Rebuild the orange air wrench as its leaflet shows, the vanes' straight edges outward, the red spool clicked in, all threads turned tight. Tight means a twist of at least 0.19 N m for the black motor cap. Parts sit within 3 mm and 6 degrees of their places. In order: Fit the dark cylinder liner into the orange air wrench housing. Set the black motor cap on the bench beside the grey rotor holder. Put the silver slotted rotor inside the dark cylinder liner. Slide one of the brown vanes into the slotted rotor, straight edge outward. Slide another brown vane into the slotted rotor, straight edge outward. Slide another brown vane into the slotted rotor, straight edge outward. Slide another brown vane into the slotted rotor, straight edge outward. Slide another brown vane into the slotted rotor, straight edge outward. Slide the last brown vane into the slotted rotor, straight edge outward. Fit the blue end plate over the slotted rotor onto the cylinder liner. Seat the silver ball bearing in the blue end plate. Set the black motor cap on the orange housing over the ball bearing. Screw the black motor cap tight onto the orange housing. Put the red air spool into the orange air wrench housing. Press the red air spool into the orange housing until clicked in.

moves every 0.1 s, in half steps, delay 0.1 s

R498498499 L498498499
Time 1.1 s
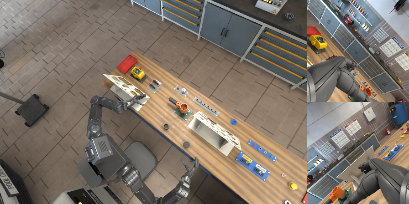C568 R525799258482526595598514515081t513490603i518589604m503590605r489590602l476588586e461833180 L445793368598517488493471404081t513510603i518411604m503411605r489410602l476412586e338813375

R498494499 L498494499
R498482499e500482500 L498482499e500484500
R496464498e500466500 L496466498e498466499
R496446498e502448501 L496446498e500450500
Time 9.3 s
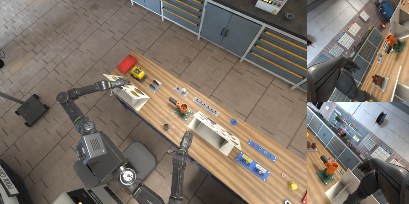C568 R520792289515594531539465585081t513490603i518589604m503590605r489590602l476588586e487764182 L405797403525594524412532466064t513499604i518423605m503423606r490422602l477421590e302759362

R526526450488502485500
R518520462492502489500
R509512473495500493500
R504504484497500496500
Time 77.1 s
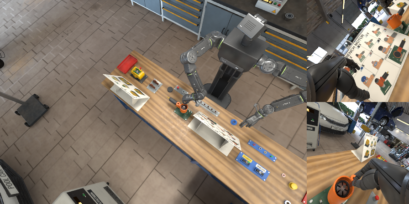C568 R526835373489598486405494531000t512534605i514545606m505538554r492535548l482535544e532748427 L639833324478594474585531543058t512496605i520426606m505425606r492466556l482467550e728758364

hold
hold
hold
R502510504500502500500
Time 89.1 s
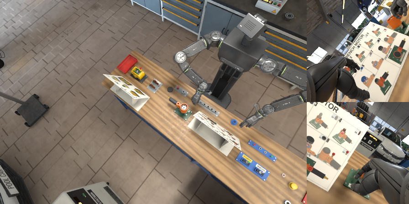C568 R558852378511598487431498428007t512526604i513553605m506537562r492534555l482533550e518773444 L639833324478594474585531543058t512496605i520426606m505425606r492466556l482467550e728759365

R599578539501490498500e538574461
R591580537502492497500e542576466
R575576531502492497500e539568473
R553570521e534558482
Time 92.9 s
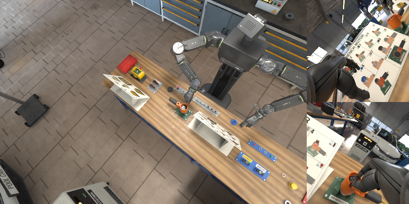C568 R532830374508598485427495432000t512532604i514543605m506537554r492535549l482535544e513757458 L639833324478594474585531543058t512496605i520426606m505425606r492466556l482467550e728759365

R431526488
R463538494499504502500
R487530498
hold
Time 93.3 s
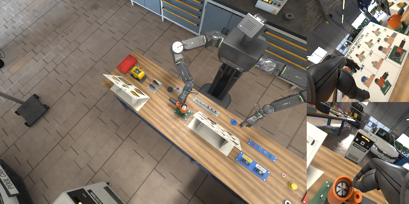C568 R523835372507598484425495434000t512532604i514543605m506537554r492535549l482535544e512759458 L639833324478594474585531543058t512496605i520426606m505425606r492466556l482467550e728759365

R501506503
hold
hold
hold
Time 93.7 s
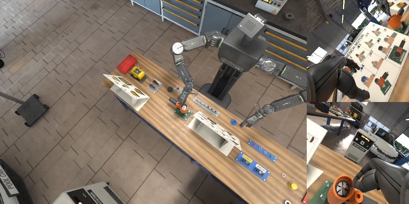C568 R523836372507598484425494434000t512532604i514543605m506537554r492535549l482535544e512760458 L639833324478594474585531543058t512496605i520426606m505425606r492466556l482467550e728759365

R499510504501500496500
R499520504500502493500
R499528504
R501530503
R501528503
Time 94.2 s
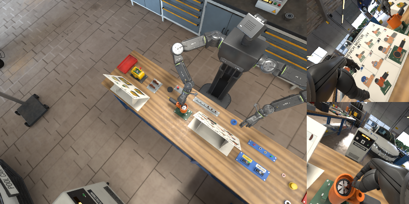C568 R523839372510598484425497434000t512532604i514543605m506537554r492535549l482535544e512762458 L639833324478594474585531543058t512496605i520426606m505425606r492466556l482467550e728759365

R501526503
R501518503
R501510503
hold
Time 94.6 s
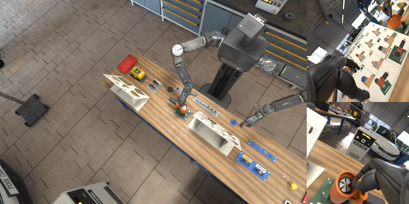C568 R523843372510598484425497434000t512532604i514543605m506537554r492535549l482535544e513765457 L639833324478594474585531543058t512496605i520426606m505425606r492466556l482467550e728759365

hold
hold
R499506504
R499516504t501506498i501495498e502504494
R501522503t500502499i500498499
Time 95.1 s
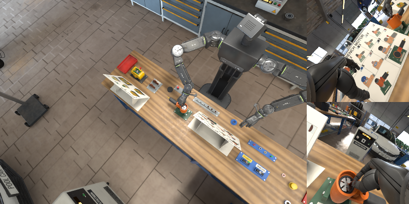C568 R523845372510598484425497434000t512532604i514544605m506537554r492535549l482535544e513765457 L639833324478594474585531543058t512496605i520426606m505425606r492466556l482467550e728759365

R499522502t500499500i500501500
Rt500498500i500501500
R501504503t500498500i500502500
Rt500497500i499502500
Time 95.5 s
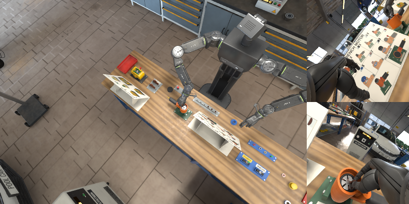C568 R523847372510598484425497434000t512530604i514545605m506537554r492535549l482535544e513767456 L639833324478594474585531543058t512496605i520426606m505425606r492466556l482467550e728759365

Rt500495500i499507500m500500501r500500501l500500501
Rm500499503r500499504l500500502
Rm500500506r500500503l500500503
Ri500503500r500500503l501499504
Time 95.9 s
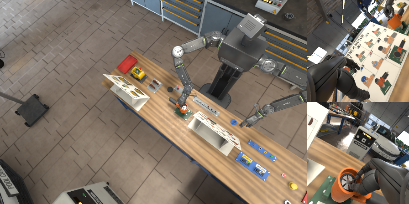C568 R523847372510598484425497434005t512526604i513551605m506536556r492534551l482535545e513766456 L639833324478594474585531543058t512496605i520426606m505425606r492466556l482467550e728759365

Rm500500504r500500503l500499502
R501488503r500500502l500500501
R501470503m499500502r500500502l500500501
R513456502501498498500
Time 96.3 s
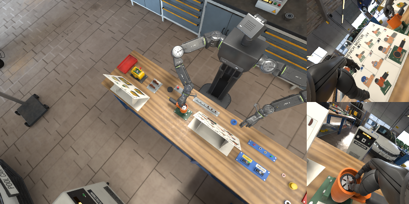C568 R523846372510598484425497434007t512525604i513553605m506536561r492535554l482534548e513766456 L639833324478594474585531543058t512496605i520426606m505425606r492466556l482467550e728759365

R537450503
R573462503501494498500r500499501e506478480
R603482504501494498500l500499501e513494466
R626508502503492499500e519512446
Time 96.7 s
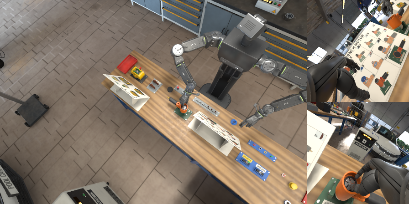C568 R532839372511598484426497433007t512525604i513553605m505536562r492534555l482533549e513762455 L639833324478594474585531543058t512496605i520426606m505425606r492466556l482467550e728759365

R633526502503492499500e528530432
R636538502501492498500e535540425
R633544502501492498500e542548422
R632550504501492498500e545552425
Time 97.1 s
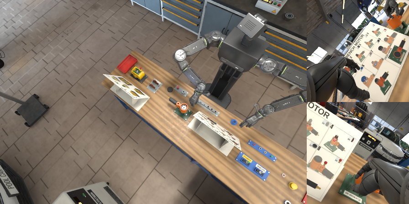C568 R554845372512598486429499430007t512525604i513553605m505536562r492534556l482533550e518768443 L639833324478594474585531543058t512496605i520426606m505425606r492466556l482467550e728759364

R629554504501492498500e557560422
R626558505501492498500e560560427
R625564504501492498500
R618570504501492498500
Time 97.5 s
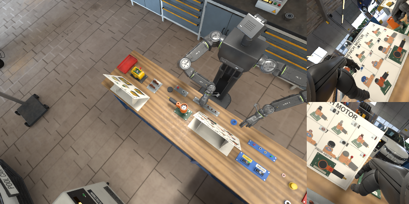C568 R575854372513598488432500426007t512525604i513553605m505536562r492534556l482533550e528778431 L639833324478594474585531543058t512496605i520426606m505425606r492466556l482467550e728759365

R612576505501492498500
R590578505e573570459
R564574504500494500500
R534566503
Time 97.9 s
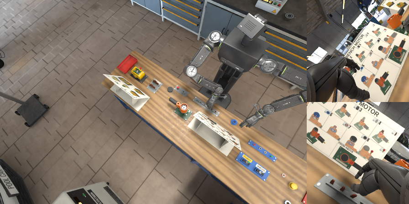C568 R591867372513599489435501424007t512525604i513553605m505536562r492534556l482533550e540789424 L639833324478594474585531543058t512496605i520426606m505425606r492466556l482467550e728759365

R515554503
R502540504
hold
R501508503
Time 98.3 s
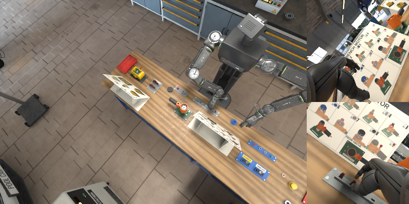C568 R593875372513599489436500423007t512525604i513553605m505536562r492534556l482533550e543795424 L639833324478594474585531543058t512496605i520426606m505425606r492466556l482467550e728759365

hold
R501500503
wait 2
R498500503
R496500502t501502500i500498500
Rt500504500i500496500
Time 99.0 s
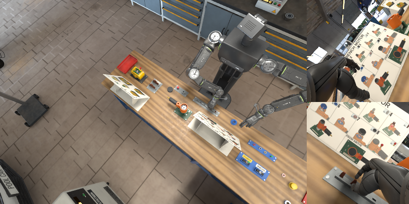C568 R593875372514598489436500423007t512525604i513553605m505536562r492534556l482533550e543795424 L639833324478594474585531543058t512496605i520426606m505425606r492466556l482467550e728759365

R499500502t500504500i500495500
Rt500504500i500495500
Rt500504500i500495500
Rt500504500i501495500
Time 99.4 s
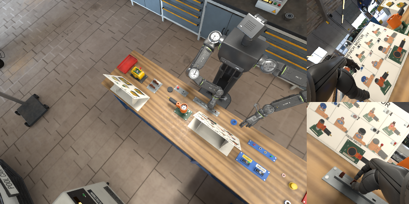C568 R593875372514598489436500423000t513530604i513548605m505537562r492534556l482533550e543795424 L639833324478594474585531543058t512496605i520426606m505425606r492466556l482467550e728759365

Rt500504500i501495499
Rt500504500
Rt500503499i500496499
Rt501507497i501493497m501500497r500500498l501501498
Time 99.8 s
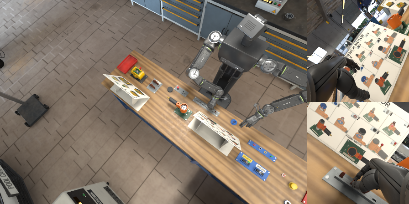C568 R593875372514598489436500423000t513532605i514545606m505537562r492534556l482533550e543795424 L639833324478594474585531543058t512496605i520426606m505425606r492466556l482467550e728759365

Ri501492497
Rt501508497i502491497r500500497e496526521
Ri501492498m500500497l500500498e492556545
Rr500500498e493582568
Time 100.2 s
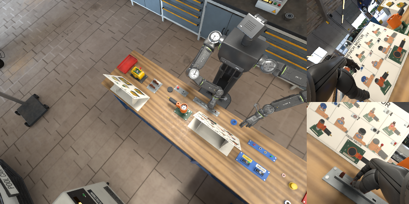C568 R593875372514598489436500423000t513533604i514544605m506537559r492534553l482534548e542798427 L639833324478594474585531543058t512496605i520426606m505425606r492466556l482467550e728759365

Rm500500497r500500498l500500498e502590576
Re512590580
R498494503m500500498r500500498l500500498e512566561
R498486503e503532531
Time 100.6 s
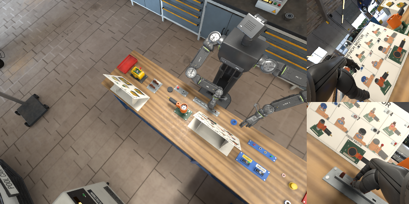C568 R593875372514599490436501423000t512533604i514544606m506537556r492534551l482534546e543812439 L639833324478594474585531543058t512496605i520426606m505425606r492466556l482467550e728759365

R498476503e496502507
R498470503497498501500m500501499r500501499l500501499e488488497
R489456502497492501500e474474499
R474442502497482501500
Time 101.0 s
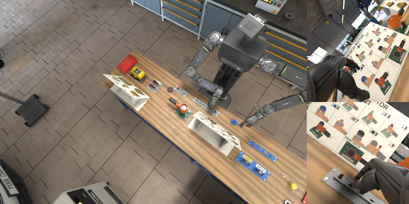C568 R593872372513598489436500423000t512532604i514543606m506537555r492534550l482534544e542812440 L639833324478594474585531543058t512496605i520426606m505425606r492466556l482467550e728759365

R448426502497472501500
R422418501497464501500r499501499
R403416501499458502500
R392418500497456501500
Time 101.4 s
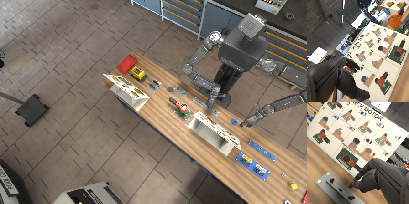C568 R584860372514598490449499414000t512533604i514543606m506538554r492535549l482535544e529801445 L639833324478594474585532543058t512496605i520426606m505425606r492466556l482467550e728759364

R386422501497454501500
R382426501497454501500
R380430500497454501500
R377434500497454501500
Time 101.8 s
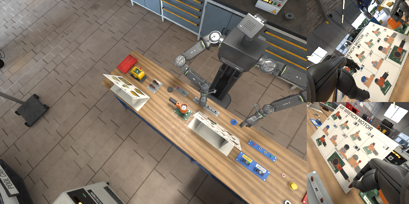C568 R566848372516598493473497404000t512533604i514543606m506538554r491535548l482535544e516785456 L639833324478594474585531543058t512496605i520426606m505425606r492466556l482467550e728759365

R376438499496454499500
R373440499497454498500
R374446498496456499500
R375454496496460499500
